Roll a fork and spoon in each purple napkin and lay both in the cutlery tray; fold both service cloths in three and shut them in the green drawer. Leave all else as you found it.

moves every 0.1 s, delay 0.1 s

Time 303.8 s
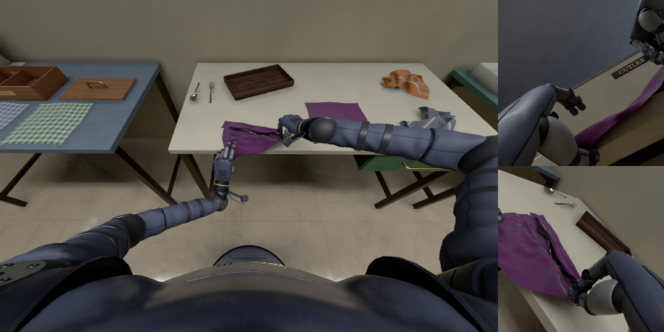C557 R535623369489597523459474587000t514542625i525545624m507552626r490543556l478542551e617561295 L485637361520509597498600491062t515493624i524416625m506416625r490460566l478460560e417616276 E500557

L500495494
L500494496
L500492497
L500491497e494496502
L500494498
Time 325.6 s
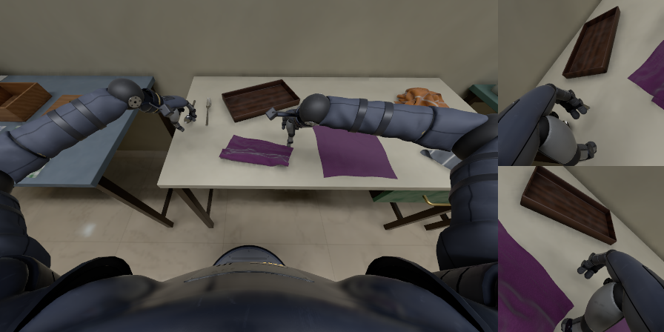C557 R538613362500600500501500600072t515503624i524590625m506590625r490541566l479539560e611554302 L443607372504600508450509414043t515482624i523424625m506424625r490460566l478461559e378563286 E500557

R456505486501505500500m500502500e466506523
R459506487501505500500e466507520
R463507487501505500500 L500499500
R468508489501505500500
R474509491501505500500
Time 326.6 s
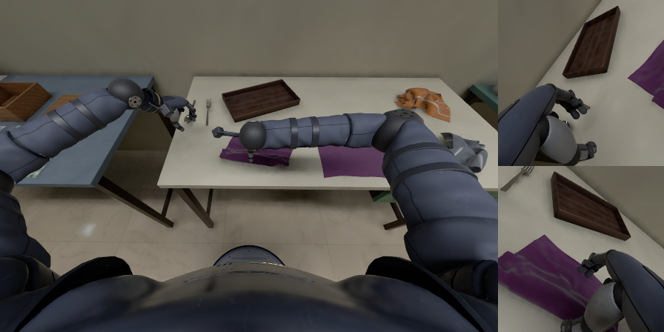C557 R506622352501600503518497598076t515501624i524593625m506592625r490541566l479539560e582564317 L443607372504600508450509414043t515482624i523424625m506424625r490460566l478461559e378563286 E500557

R499515500e498507499
R500517499
R500519500
R500518500
R500511500
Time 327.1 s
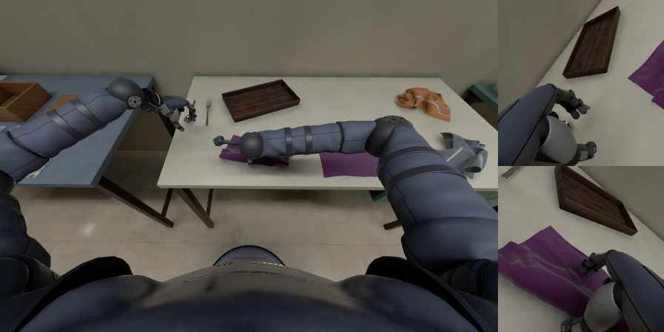C557 R506632352501600503519497598076t515501624i524593625m506592625r490541566l479539560e580568317 L443607372504600508450509414043t515482624i523424625m506424625r490460566l478461559e378563286 E500557

hold
hold
R500500499
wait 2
R501500501
R502501501
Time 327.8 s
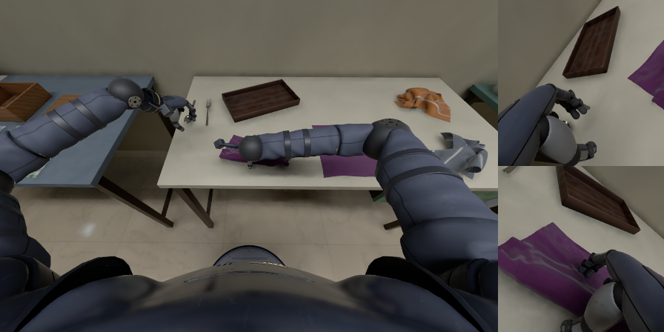C557 R505633352501600503519497598076t515501624i524593625m506592625r490541566l479539560e580570316 L443607372504600508450509414043t515482624i523424625m506424625r490460566l478461559e378563286 E500557

hold
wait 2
Rt500504500i500497500m500499500
R500500499t501510501i500494501m500496500r500500499l500500498
R500500498t500506500i500494500m500495500r500500501l501500500
Rt500502500i500499500m500499500
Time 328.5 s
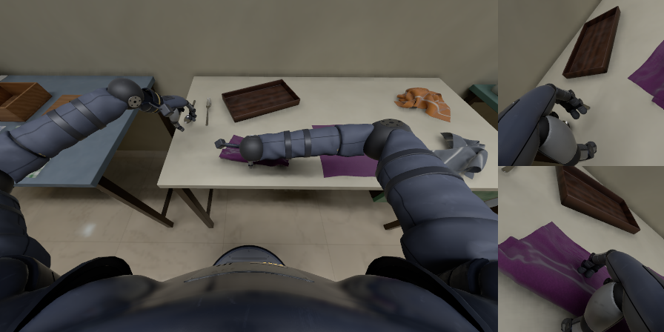C557 R506634352501600503519497598070t515505624i524590625m506591625r490541565l478539559e580570316 L443607372504600508450509414043t515482624i523424625m506424625r490460566l478461559e378563286 E500557

Rt500509500i500495500m500495500r500500499l500500499
Rt500502500i500496500m500497500r500499500l499500500
R500500499t500499500i500499500m500499500l500500501
Rt500507500i500496500m500496500r499500500l501500500
R500500499t501519498i499491500m500491499r500500497l501500497
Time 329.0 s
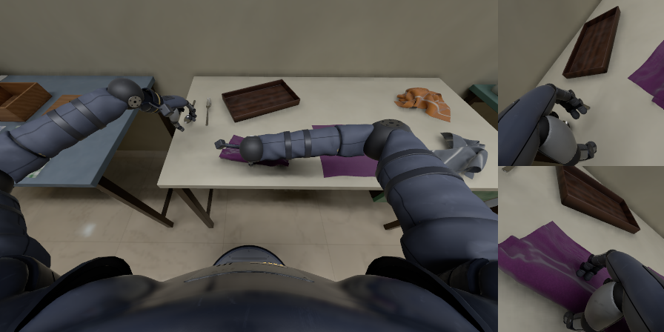C557 R506634351501600503519497598059t515511624i524584625m506586625r490540566l478539559e580570316 L443607372504600508450509414043t515482624i523424625m506424625r490460566l478461559e378563286 E500557

Rt502527495i499487499m500487498l501500497
R500500499t501521495i499488498m500488498r500500497l501500497
Rt500510498i500492499m500492499r500500498l500500498
Rt499498501i500498500m500498500r500500499l500500499
R500500499t499487503i501504501m500504501r500500502l500500502
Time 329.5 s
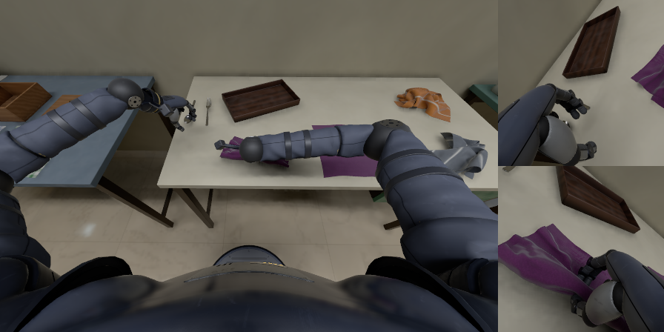C557 R506634351501600503519497598018t516537620i523570624m506571623r490540562l479539556e580570316 L443607372504600508450509414043t515482624i523424625m506424625r490460566l478461559e378563286 E500557

Rt499481503i501507501m500507502r500501504l500500504
Rt499484503i501507501
Rt500491501r500500502
Rr500500501
Rt500498500
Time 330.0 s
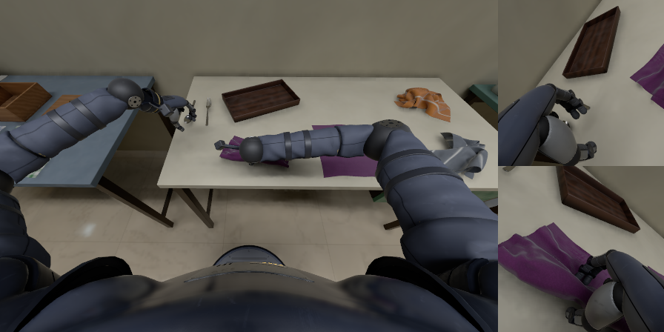C557 R506634351501600503519497598044t515518625i524577626m506577625r490540566l479539559e580570316 L443607372504600508450509414043t515482624i523424625m506424625r490460566l478461559e378563286 E500557

Rt500502500i500497500m500498500
R500500499t500507500
Rt501514498i499494499m500495499r500500497l500500498
Rt501521496i499491498m500491498l501500497
Rt500499500i500498500m500497500r500500501l500500501
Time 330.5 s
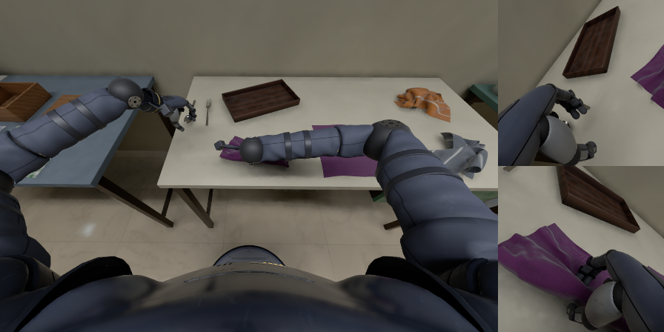C557 R506634350501600503519497598031t516527623i523572625m506573625r490540564l479539558e580570316 L443607372504600508450509414043t515482624i523424625m506424625r490460566l478461559e378563286 E500557

R499499499m500500501r500500502l500500502
Rt499492502i501499501m500499501
R500500499t500506499
R500500499t501517496i499493498m500493498r500500497l500500497
Rt500499500i500499500m500500501r500500501l501500500
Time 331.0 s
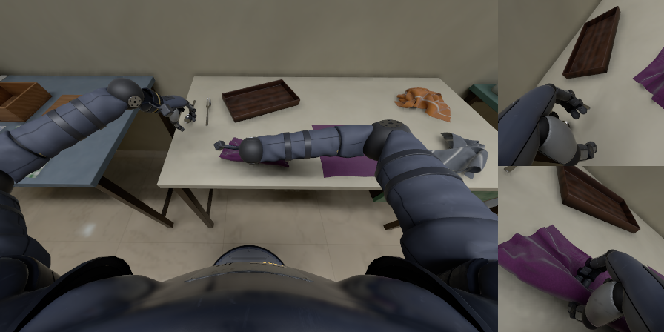C557 R506634350501600503519497598024t515529623i524569625m506568625r490540566l479539560e580570316 L443607372504600508450509414043t515482624i523424625m506424625r490460566l478461559e378563286 E500557

R500500499t500502500i500496500m500497500r499500500l501500500
Rt501509497i499492498m500494498r500501498l500500498
R500500499t502521493i498487497m499489496r500500497l500500497
Rt502517495i499490497r500500497
Rt501508498i500495499m500496499r500500497l501501498
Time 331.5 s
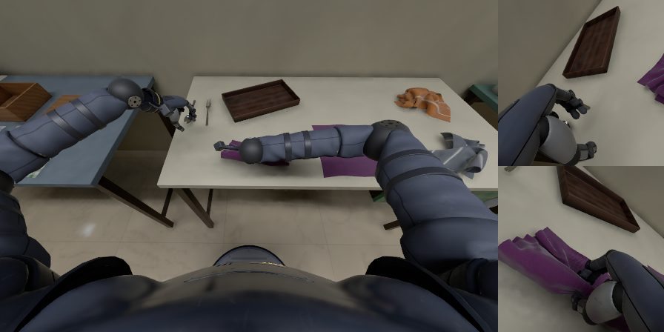C557 R505634350501600503519497598002t516542620i522559624m506560623r490540563l479539556e580570316 L443607372504600508450509414043t515482624i523424625m506424625r490460566l478461559e378563286 E500557

Rt500505499i500495499m500496499l501501498
Rt500507498i499494499m500495499r500500497l501501498
R500500499t501510496i499493498m500493498l500500498
Rt501514495i499491497m500492497r500501497l500500498
R500501498m500491497l500500498
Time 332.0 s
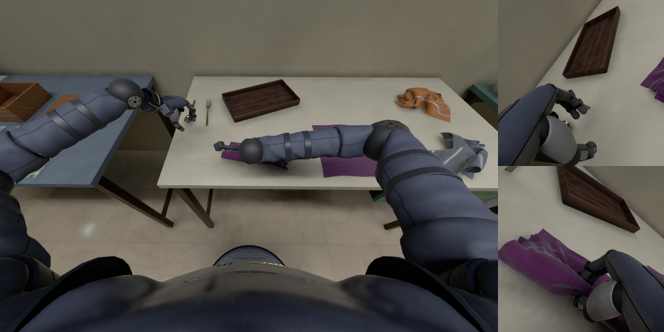C557 R505634349501600504519496598001t516542621i523558624m506559623r490540559l479540553e580570316 L443607372504600508450509414043t515482624i523424625m506424625r490460566l478461559e378563286 E500557

Rt501514494i499490497l500501498
Rt501515493m499490496r499501499
R500501499i498489496
Rt502516493m499490496r500501499
R500501498r500501499l500501500
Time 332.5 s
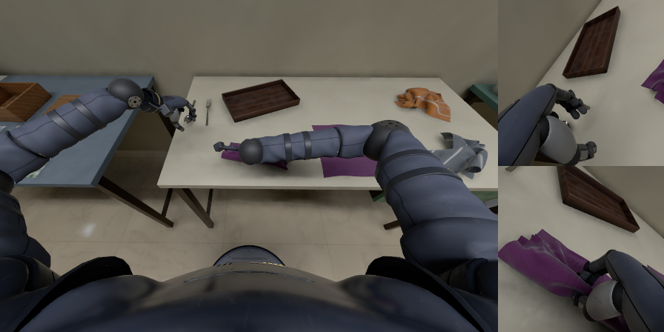C557 R505634349501600504519496598000t516543621i524557624m506558624r490542557l478541551e580571316 L443607372504600508450509414043t515482624i523424625m506424625r490460566l478461559e378563286 E500557

hold
Rt502517493i498489496m499490496
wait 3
Rt502518492i498489496
hold
R500500500500499500500m499490495
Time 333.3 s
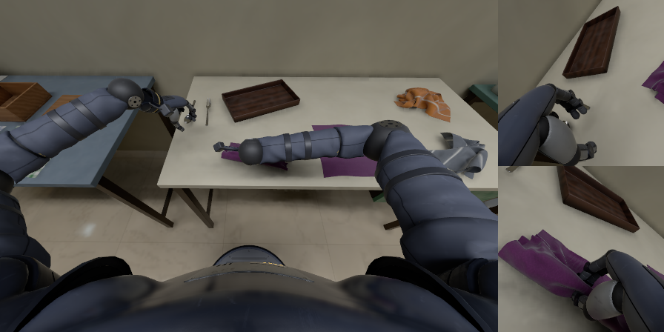C557 R505633349501600504519496598000t516542622i523557625m506558624r490543556l478542551e580571316 L443607372504600508450509414043t515482624i523424625m506424625r490460566l478461559e378563286 E500557

R500497500500497500500
R500495500500495500500t502515493i498490496m500491496
R500492500500495500500t501510496i499493498m500494498
R501492499500495500500t500505499i499496499m500497500r500500501l501499501
R500492500500495500500t500501500i500498500m500499500r500499503l501498502
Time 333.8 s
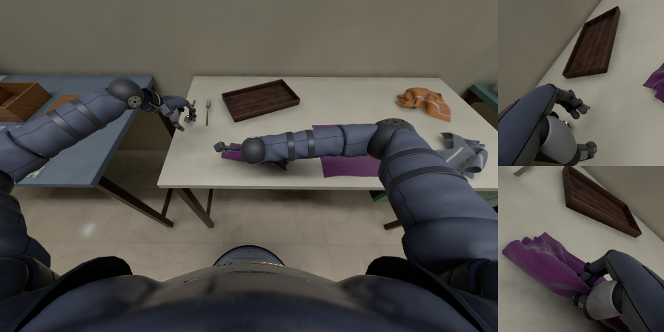C557 R505631349501600503513496599000t516542622i523555624m506555623r490543556l478542551e581569316 L443607372504600508450509414043t515482624i523424625m506424625r490460566l478461559e378563286 E500557

R500492500500495500500t500503499i500497499r500499503l501498503e505491501
R500492500500495500500t500505499i500496499m500498499r500499503e505490501
R500493500500495500500t500506498m500497499
R500492500500495500500t500508498i499496499
R501494500500496500500t501509497i499494498m499495498
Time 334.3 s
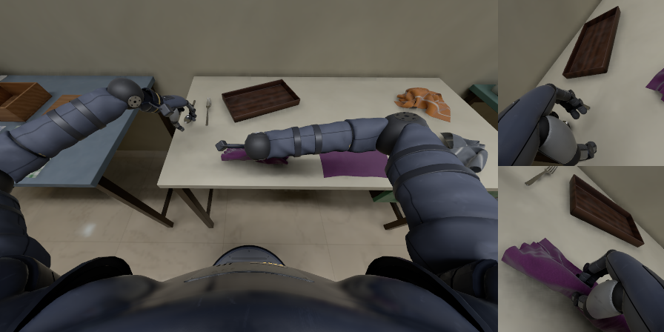C557 R505627349500600504503496600000t516542623i524555625m506555624r490541560l479540554e584565316 L443607372504600508450509414043t515482624i523424625m506424625r490460566l478461559e378563286 E500557

Rt501510496r500501499
R500499500t501511495i498493497m499494497
Rt501512495i498493497m500494497l500501499
Rt501513495i498492497m500494497r500500499
Rt501514494m500493497
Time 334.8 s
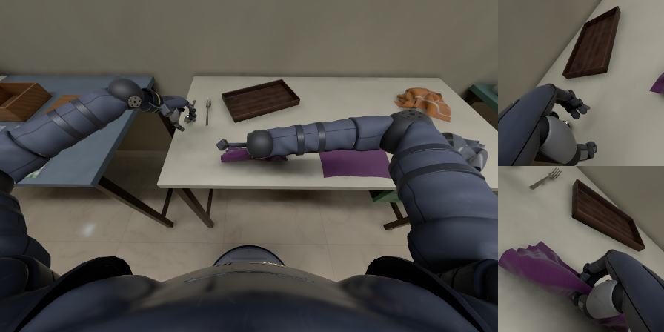C557 R505626349500600503500497600000t516543623i523555625m506555624r490542560l479540554e585564316 L443607372504600508450509414043t515482624i523424625m506424625r490460566l478461559e378563286 E500557

Rt501515494i498491497r500500499l500500499
Rt502516493m500492496r500501498
Rt502517493i498490496
Rt502519492i498489496m499491496l500501499
Rt502520491i498489495
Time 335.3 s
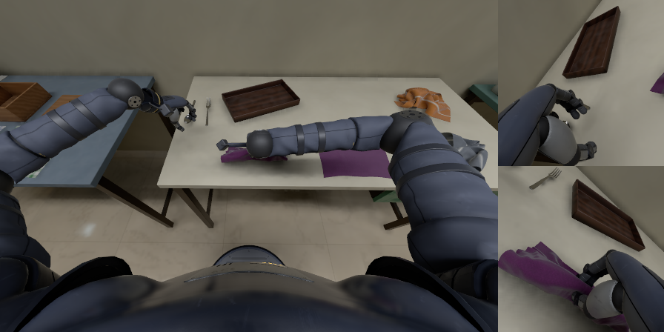C557 R505626349500600504500496600000t516543623i523555625m507554624r490543557l478541553e585564316 L443607372504600508450509414043t515482624i523424625m506424625r490460566l478461559e378563286 E500557

Ri497488495m499490495r499500499
Rt502521491m499490495
Rl500500499
hold
hold
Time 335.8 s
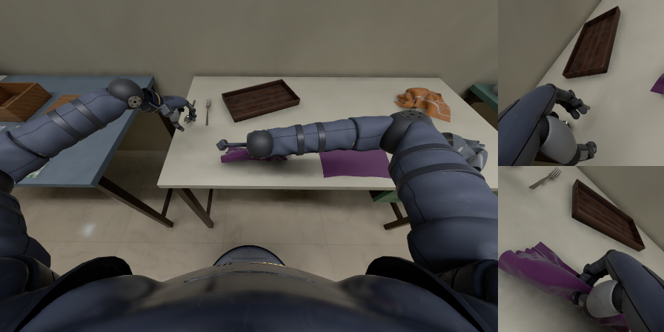C557 R505626349500600504500496600000t515543623i523555625m506554624r489543557l478542551e585564316 L443607372504600508450509414043t515482624i523424625m506424625r490460566l478461559e378563286 E500557

Ri498487495r500501499
hold
hold
Rt502521490m500489495
hold
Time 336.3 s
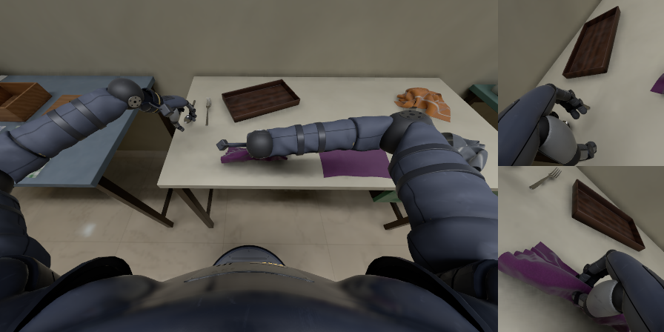C557 R505626349500600504500496600000t516543623i523555625m506554624r490543556l478542551e585564316 L443607372504600508450509414043t515482624i523424625m506424625r490460566l478461559e378563286 E500557

hold
hold
hold
hold
hold
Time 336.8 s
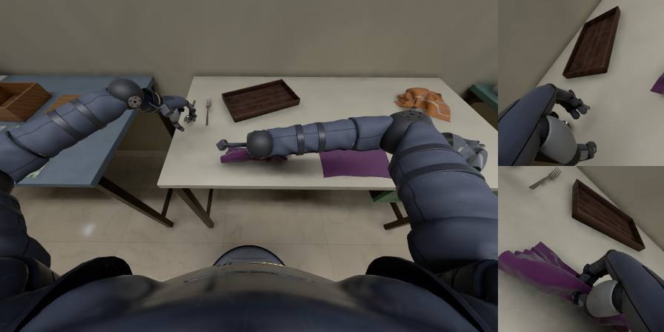C557 R505626349500600504500496600000t516543623i523555625m507554625r490543556l478542551e585564316 L443607372504600508450509414043t515482624i523424625m506424625r490460566l478461559e378563286 E500557

hold
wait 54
R504496505500498500500
R507491510500495500500
R508489512500494501500i497487495
R509490511500494500500
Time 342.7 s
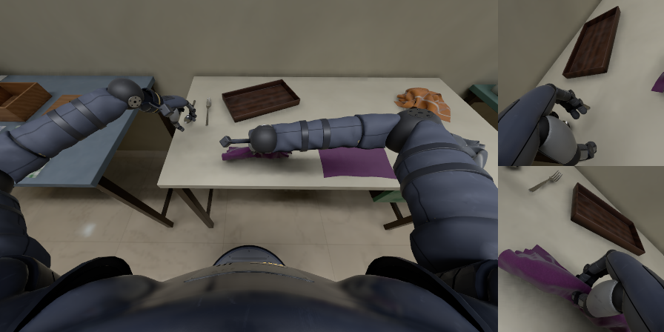C557 R507623352500600504495496600000t516543623i523555625m507554625r490543556l478542551e588562315 L443607372504600508450509414043t515482624i523424625m506424625r490460566l478461559e378563286 E500557

R508491511500495500500t502522490
R508490512500495500500
R508490512500494500500i498486494m498489494
R508490512500494500500
R508490511500494501500
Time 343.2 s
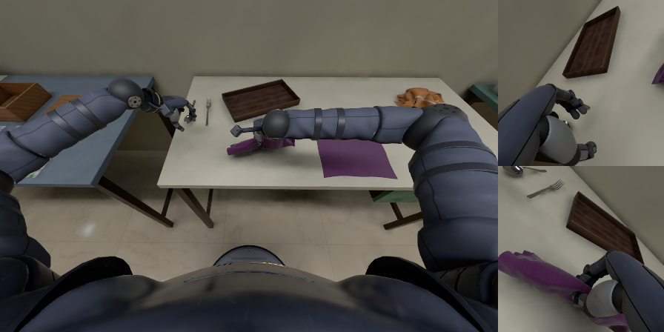C557 R512618358500600503484497599000t516543623i523554626m506553625r490543556l478542551e594558313 L443607372504600508450509414043t515482624i523424625m506424625r490460566l478461559e378563286 E500557

R508490511500495501500e508489497
R508490512500495500500
R508491511500495500500
R504494506500497500500
R501498502
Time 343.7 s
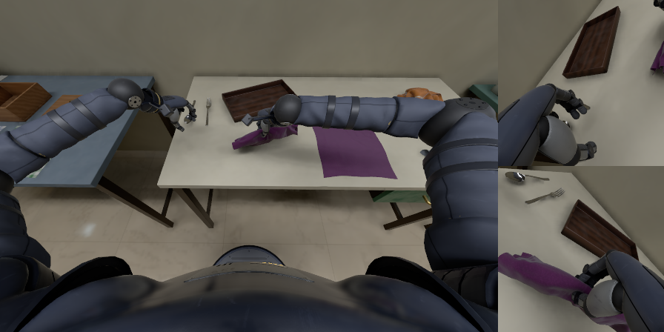C557 R516614364499600503475497597000t516543623i524554626m505553624r490543556l478542551e599553311 L443607372504600508450509414043t515482624i523424625m506424625r490460566l478461559e378563286 E500557

hold
hold
hold
hold
hold
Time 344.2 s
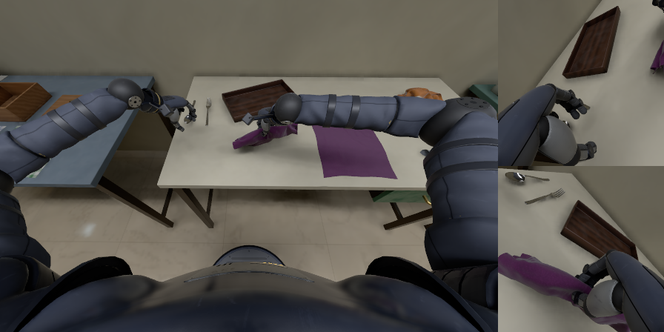C557 R516613364499600503474497597000t516543623i524554626m505553624r490543556l478542551e599553311 L443607372504600508450509414043t515482624i523424625m506424625r490460566l478461559e378563286 E500557

hold
hold
B501500500
B503500500
B505500500
B506500500
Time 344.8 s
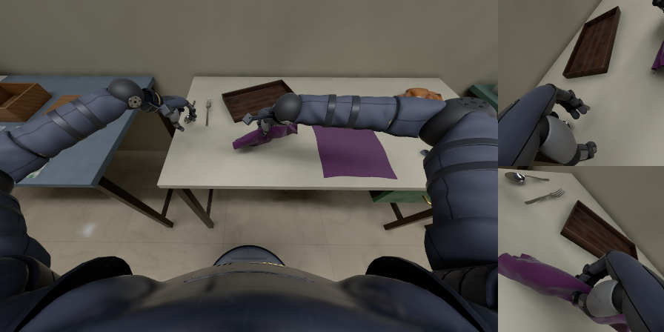C557 R516613365499600503474497597000t516543623i524554626m505553624r490543556l478542551e599553312 L443607372504600508450509414043t515482624i523424625m506424625r490460566l478461559e378563286 E500557

B507500500
B508500500
B509500500
B509500500
B510500500
